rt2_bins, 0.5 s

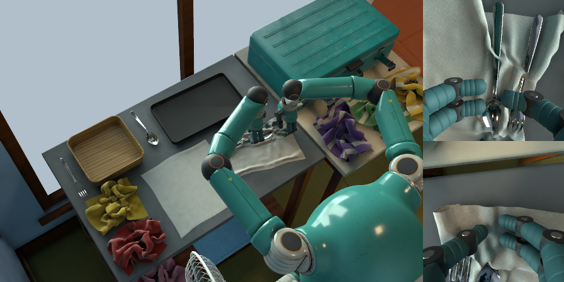R 544 -133 797, -2 1 -100, -100 1 2, 12, tips 0 -15 145, 12 14 146, -12 14 146. L 567 2 830, -1 0 -100, 98 -19 -1, 14, tips 0 16 130, 12 -15 131, -12 -15 131. Base. Camera -211 707 2466, 43 -29 -85, -53 -85 2

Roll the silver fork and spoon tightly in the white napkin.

0 128 128 128 128 128 128 223 128 129 128 128 128 128 128 128 128 128 126 126 128 128 128 228 128 128 128 128 128 128 128 128 128 128 128 128
